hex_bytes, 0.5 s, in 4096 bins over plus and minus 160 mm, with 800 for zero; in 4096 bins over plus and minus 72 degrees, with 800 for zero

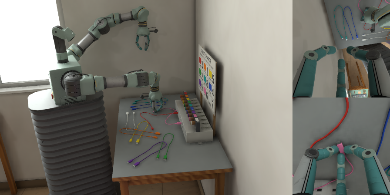R 10 889 1854, 2 100 3, 38 -4 92, 12, tips 0 -15 145, 13 8 145, -10 5 144. L -47 496 2044, 0 100 0, 37 0 -93, 30, tips 0 23 147, 20 -11 147, -20 -11 147. Camera 902, -3 39 92, 100 7 0

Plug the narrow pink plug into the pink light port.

7FF80D6EA800800800FFF80083A7EB7C87D77DF83D7E77E68067FA7FE800800800C90800800800800800800800800800
